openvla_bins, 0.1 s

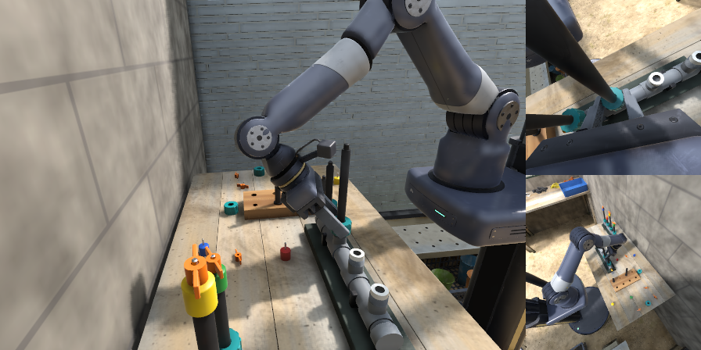R 142 91 547, 69 69 21, -11 39 -91, 37. Base. Camera 401, -4 -92 -39

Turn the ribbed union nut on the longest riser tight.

128 128 128 128 135 131 65 128 128 128
